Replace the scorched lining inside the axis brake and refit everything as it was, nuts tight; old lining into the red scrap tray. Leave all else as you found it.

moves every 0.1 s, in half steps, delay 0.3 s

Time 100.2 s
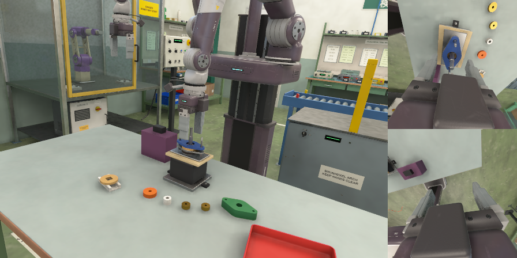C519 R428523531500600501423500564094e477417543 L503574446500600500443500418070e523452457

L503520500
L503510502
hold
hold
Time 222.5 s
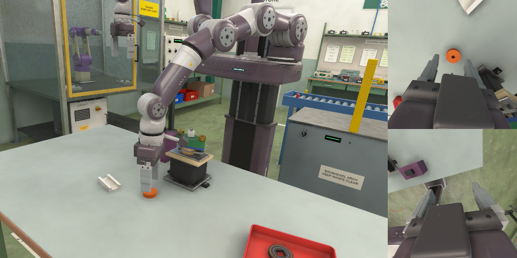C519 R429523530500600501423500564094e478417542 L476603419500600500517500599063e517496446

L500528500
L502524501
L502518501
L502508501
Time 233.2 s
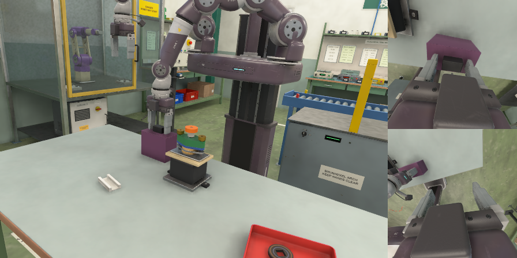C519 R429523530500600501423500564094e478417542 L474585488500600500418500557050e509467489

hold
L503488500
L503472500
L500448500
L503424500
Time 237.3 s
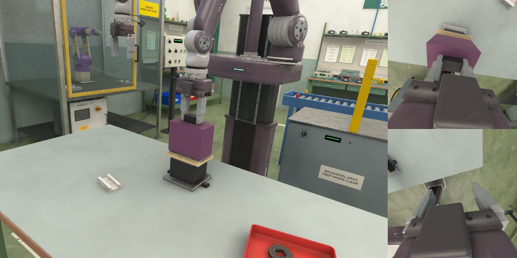C519 R429523530500600501423500564094e478417542 L504561446500600500417500556045e531441461

L503504500
L503510500
L504516501
L504520501
L504528501
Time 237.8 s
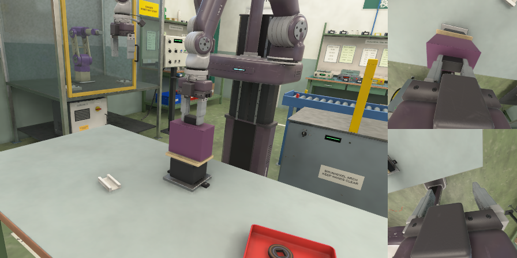C519 R429523530500600501423500564094e478417542 L504562446500600500417500556045e530442461

L504532501
L506532502
hold
hold
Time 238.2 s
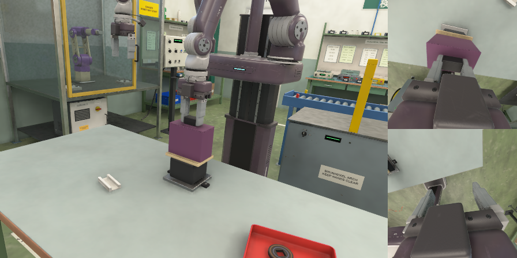C519 R429522530500600501423500564094e478417542 L503562446500600500417500556046e530442460

L506522502
L506512502
L506502502
L506494502
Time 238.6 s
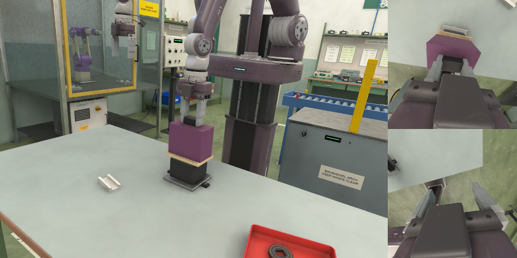C519 R429523530500600501423500564094e478417542 L503562446500600499417500556046e530442461

L506492502
hold
hold
hold
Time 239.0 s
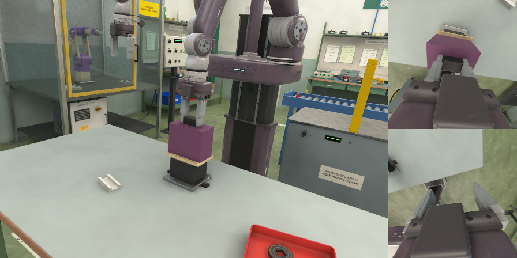C519 R429523530501600501423500564094e478417542 L503562446500600500417500556046e531442461

L506494502500500500540
L506494502500500500540
L504494501502500501540
L503498500502500501512
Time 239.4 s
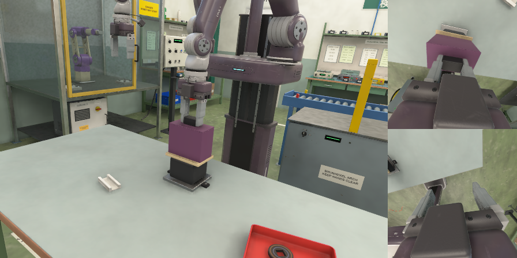C519 R429523530500600501423500564094e478417542 L503562446500600500417500556046e530442461

hold
hold
L502498501
L503486502
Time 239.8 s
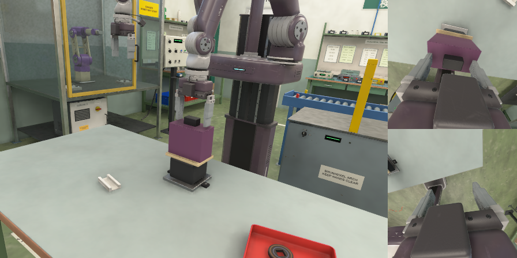C519 R429522530500600501423500564094e478417542 L504561446500600500417500556094e531441461

L504468501
L504444495
L502428484
L502444448
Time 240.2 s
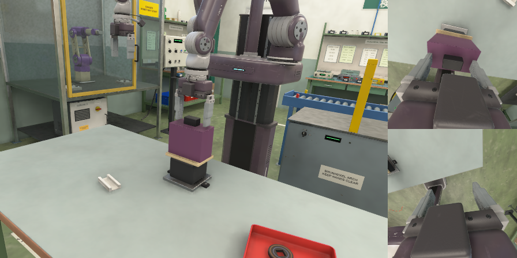C519 R429523530500600501423500564094e478417542 L504559446500600500417500556094e532439462

L502472413
L503490398
L503496406
L503496431498500499500
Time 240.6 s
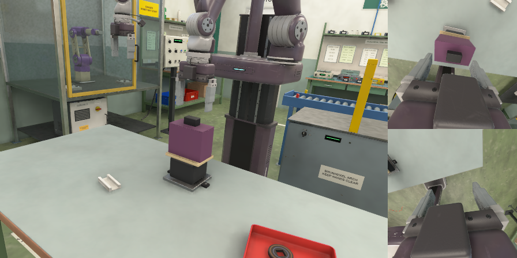C519 R429523530500600501423500564094e478417542 L504547438499600500417499556094e538434459

L504496460
L502498481
hold
hold
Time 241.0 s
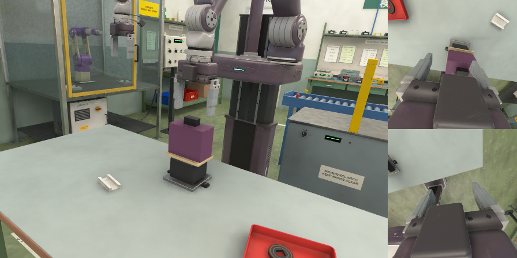C519 R429523529500600501423500564094e478417542 L504547421500600501417499556094e538437451

hold
hold
hold
L502498501
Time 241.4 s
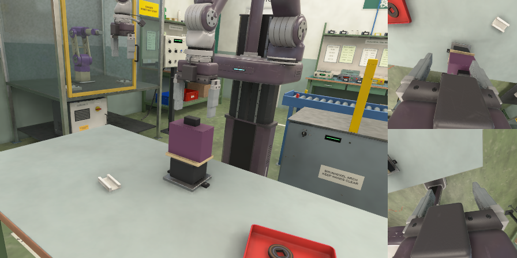C519 R429523530500600501423500564094e478417542 L504547419500600500417500556094e538438450

hold
hold
hold
hold
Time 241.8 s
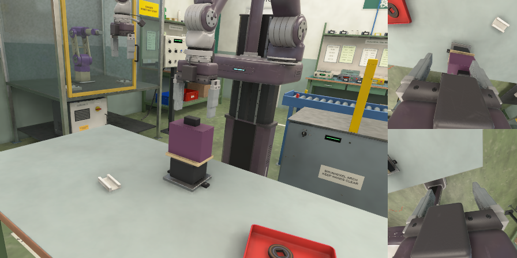C519 R429523530500600501423500564094e478417542 L503547419500600500417500556094e538438451

hold
hold
hold
hold
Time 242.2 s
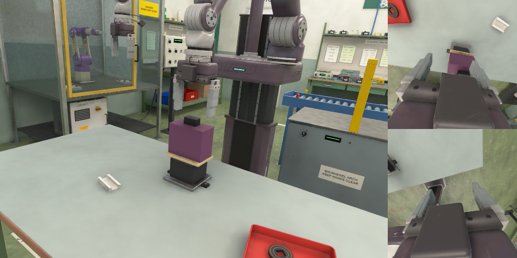C519 R429523530500600501423500564094e478417542 L503547419500600500417500556094e538438450

done
